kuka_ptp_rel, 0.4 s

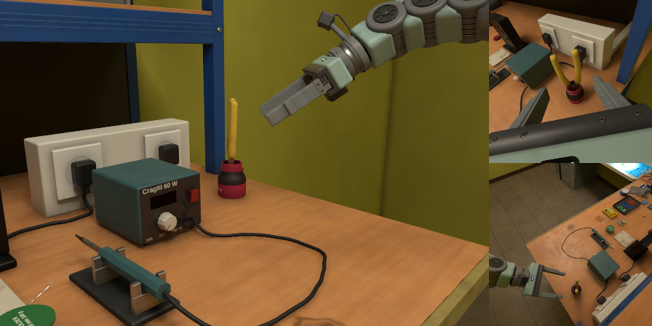R joints 98 -1 23 26 89 -20 -56, 150 -488 155, 62 -55 -56, -66 -75 1, 78. Torso joints 468. Base. Camera 740 18 269, -70 -67 -26, -69 72 0

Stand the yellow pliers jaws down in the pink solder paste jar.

PTP_REL {A1 2.56, A2 0.06, A3 1.65, A4 1.01, A5 0.84, A6 -0.70, A7 3.57}
